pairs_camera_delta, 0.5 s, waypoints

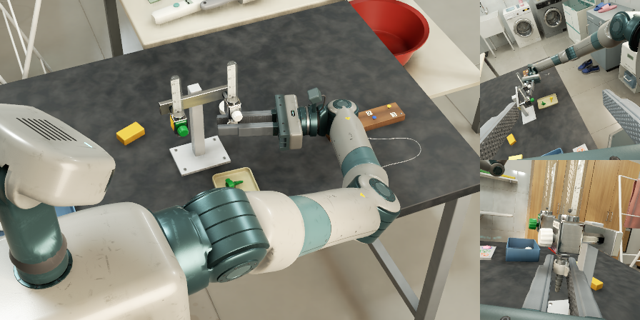R -37 -76 1729, -100 5 -4, -6 -71 70, 20. L -468 -139 1176, 85 23 48, 13 78 -61, 128. Camera 1329, -1 -69 -72

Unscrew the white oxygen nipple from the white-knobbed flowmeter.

R: position x=+2 y=-5 z=+6 rotation rx=+0.2 ry=+13.5 rz=+13.9 grip=-20 | L: position x=+1 y=+0 z=+0 rotation rx=+0.1 ry=+0.0 rz=+0.0
